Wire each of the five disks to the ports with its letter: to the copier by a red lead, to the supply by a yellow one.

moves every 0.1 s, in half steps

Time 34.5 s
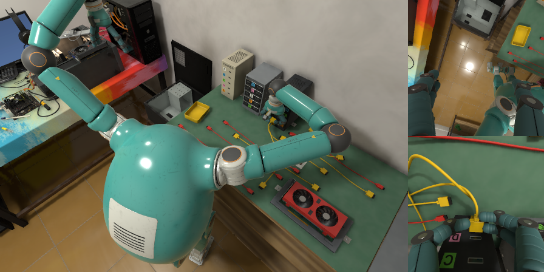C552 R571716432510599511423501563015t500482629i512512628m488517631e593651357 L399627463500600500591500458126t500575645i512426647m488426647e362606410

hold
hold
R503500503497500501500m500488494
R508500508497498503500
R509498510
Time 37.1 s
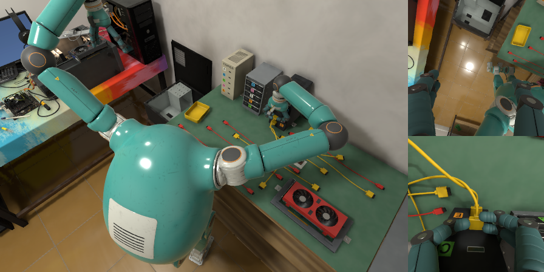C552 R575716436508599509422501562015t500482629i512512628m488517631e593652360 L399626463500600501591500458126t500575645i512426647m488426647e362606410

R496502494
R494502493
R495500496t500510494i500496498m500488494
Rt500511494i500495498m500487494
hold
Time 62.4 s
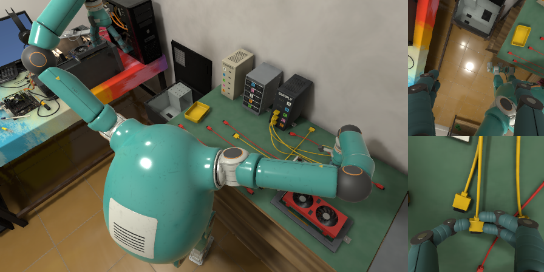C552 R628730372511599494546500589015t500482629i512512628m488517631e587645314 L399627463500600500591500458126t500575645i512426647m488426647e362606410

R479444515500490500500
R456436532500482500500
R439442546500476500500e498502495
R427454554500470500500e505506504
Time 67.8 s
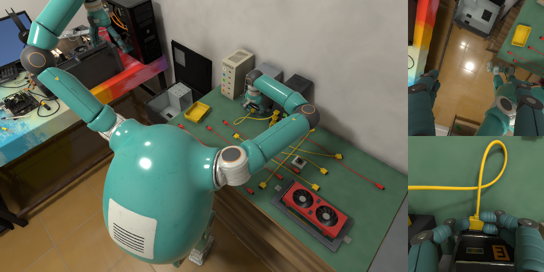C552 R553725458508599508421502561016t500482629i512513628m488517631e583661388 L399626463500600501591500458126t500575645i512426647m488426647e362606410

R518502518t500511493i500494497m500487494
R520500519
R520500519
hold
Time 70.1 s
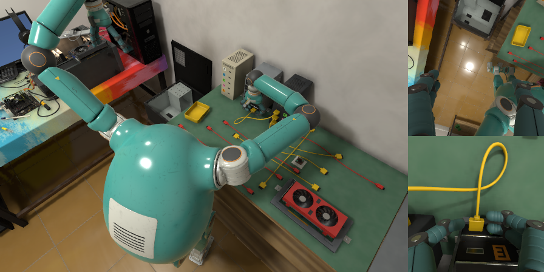C552 R553725458509599508421502562034t500474629i512524630m488525631e583661387 L399627463500600500591500458126t500575645i512426647m488426647e362606410

hold
R498498499t500504500i500497500m500497500
R489484489t500504499i500498500m500498499
R480462481t500503500m500498500e500472494
R479434478t500502499i500498499m500498499
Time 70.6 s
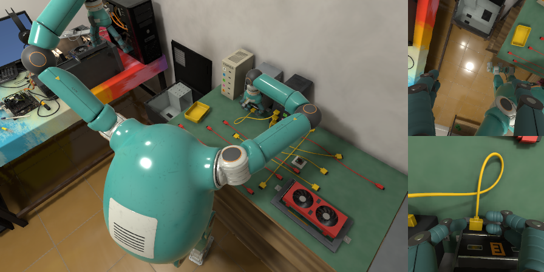C552 R551721456509599509421502562029t500477629i512523630m488523630e583658387 L399626463500600500591500458126t500575645i512426647m488426647e362606410

R480412481500498500500t500506497i500495498m500494498
R475412481500486500500t500499500i500499500m500499500
R468426482500470500500t500503499i500496499m500496499
R459466485498452499500t500499502i500500501m500500501
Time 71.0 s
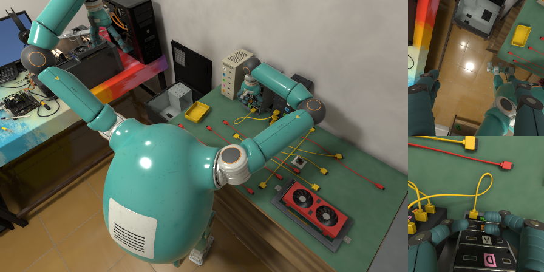C552 R545703452508599510415501552024t500479628i512520629m488520629e583650385 L399627463500600500591500458126t500575645i512426647m488426647e362605410

R452508484498436499500t500499502i500501502m500501502
R448532485499428502500i500502502e501514503
R448538485499428502500m500501501e500514506
R448536485500428500500e500516511
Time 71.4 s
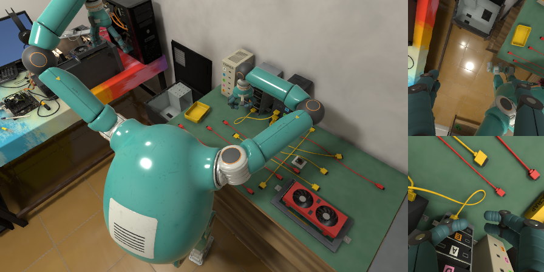C552 R534708448502599512400501503025t500478629i512521631m488520631e583652386 L399627463500600500591500458126t500575645i512426647m488426647e362606410

R449536487500428500500
R449540487499428502500
R449538487499428502500
R453542487500436500500
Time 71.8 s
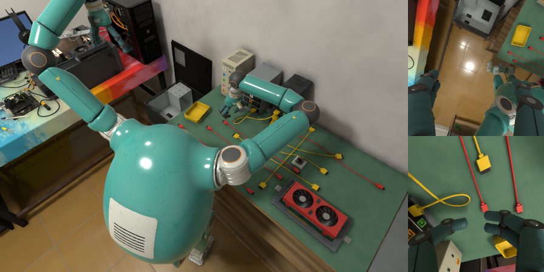C552 R522716445494599511413500450025t500478630i512521631m488520631e581658390 L399627463500600500591500458126t500575645i512426647m488426647e362606410

R462544488500446500500
R477542493499466502500
R492536499
R500522500500498500500
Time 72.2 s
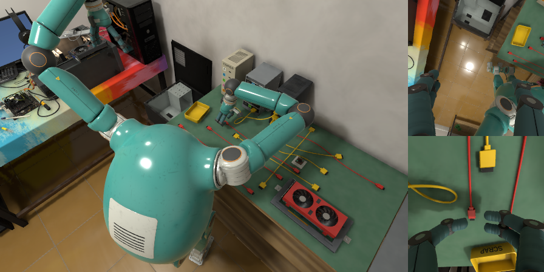C552 R516724443491599508430500429025t500478630i512521631m488520631e580664392 L399627463500600500591500458126t500575645i512426647m488426647e362606410

R502508501
hold
hold
R507512505500502500500e501500498
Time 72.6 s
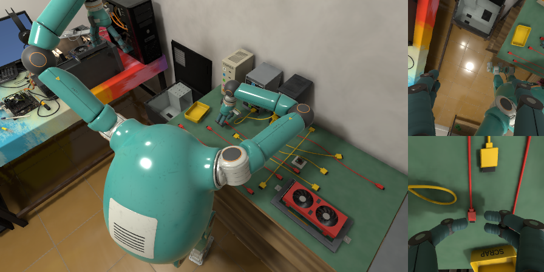C552 R517726443491599509430500429025t500478630i512521631m488520631e580664392 L399627463500600500591500458126t500575645i512426647m488426647e362606410

R511526509e500506500
R508530508500502500500
R503526503
R502520501
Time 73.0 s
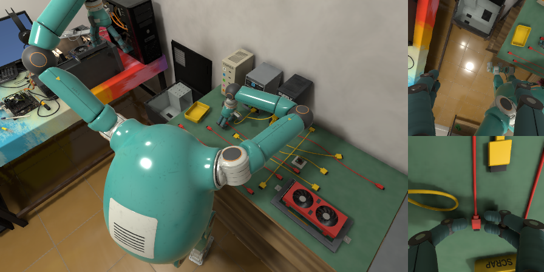C552 R518732445492599508429500430025t500478630i512521631m488520631e580666392 L399627463500600500591500458126t500575645i512426647m488426647e362606410

R500516500
hold
hold
R502506501t500505500i500497502m500495500
Ri500490501
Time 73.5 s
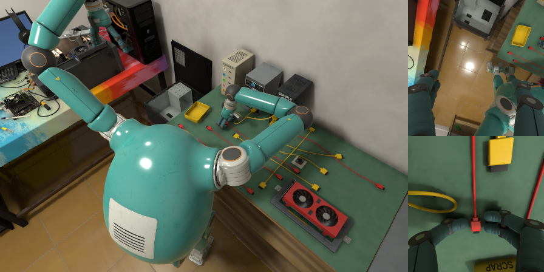C552 R518733445492599508429500429024t500479629i512520629m488520631e580667392 L399627463500600500591500458126t500575645i512426647m488426647e362606410

Rt500505500m500495499
Rt500503500i500496501m500494499
R502506501t500502500i500497501
Rt500499500m500495500
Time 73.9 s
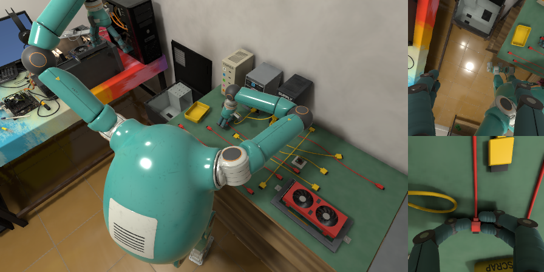C552 R518733445492599508429500430012t500484629i512512629m488514631e580667392 L399627463500600500591500458126t500575645i512426647m488426647e362606410

Rt500502498i500498500m500498499
Rt500507496i500495498m500495497
Rt500511493i500492496m500492494
Rt500510494i500493497m500492495
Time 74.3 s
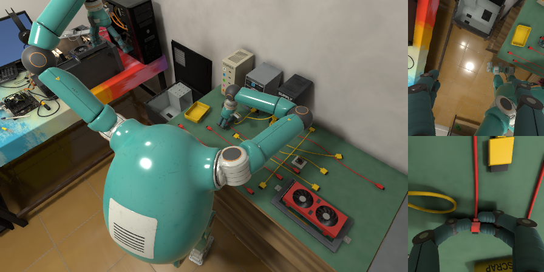C552 R518733445492599508429500430010t500485628i512511628m488512630e580667392 L399627463500600500591500458126t500575645i512426647m488426647e362606410

Rt500511494i500491497m500491495
Rt500511495
hold
Rm500490495
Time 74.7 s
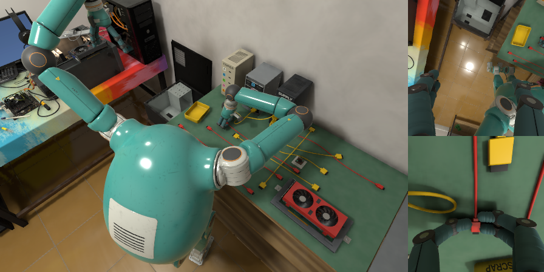C552 R518733445492599508429500430009t500485628i512510628m488513630e580667392 L399627463500600500591500458126t500575645i512426647m488426647e362606410

R502498501
R500490500500502500500
R500476500t500509495i500492497m500491496
R499460502500502500500t500507496i500494498m500493497
